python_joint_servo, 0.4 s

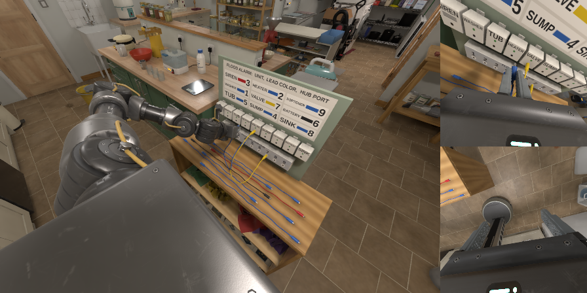R joints -20 134 30 127 -64 33 155, 391 -383 442, 0 0 -100, 0 -100 0, 110. L joints 48 77 -79 124 2 -52 -77, 544 441 244, 86 11 -50, 23 -95 20, 11. Torso joints 869. Base. Head 48 47. Camera 103 59 744, 46 51 -73, 74 -67 0
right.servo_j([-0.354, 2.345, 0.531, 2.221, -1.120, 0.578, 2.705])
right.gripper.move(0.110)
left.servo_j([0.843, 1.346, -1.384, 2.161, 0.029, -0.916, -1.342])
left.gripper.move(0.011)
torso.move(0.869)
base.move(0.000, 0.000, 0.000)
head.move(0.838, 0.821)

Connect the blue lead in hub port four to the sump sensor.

right.servo_j([-0.355, 2.347, 0.532, 2.221, -1.119, 0.578, 2.707])
left.servo_j([0.982, 1.185, -1.432, 2.100, -0.242, -0.789, -1.117])
left.gripper.move(0.000)
head.move(0.835, 0.821)
